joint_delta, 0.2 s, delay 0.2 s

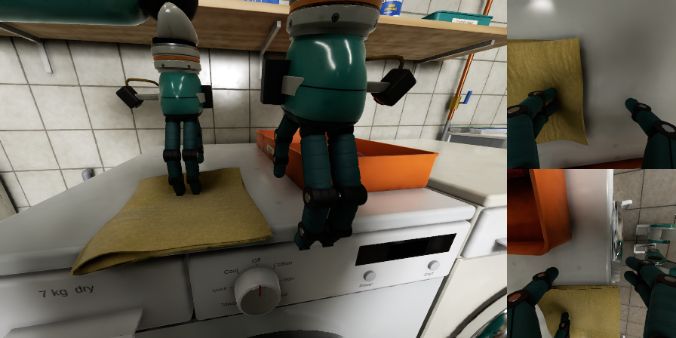R joints 149 53 -119 141 84 -54 -66, 361 -95 29, 23 0 -97, -97 1 -23, 97, tips 0 -58 146, 12 57 146, -12 56 147. L joints 104 45 -66 105 -99 93 80, 488 38 27, 13 -1 -99, 99 -3 13, 99, tips 0 59 146, 12 -58 147, -12 -57 147. Torso joints 398. Base. Head -10 18. Camera 189 -16 118, 94 -16 -31, -17 -99 0

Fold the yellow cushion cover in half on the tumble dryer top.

R505500505498511498495501t500499500i500500500m500500500 L502502501507498499495499t500500500i500502501m500498500 B500500500
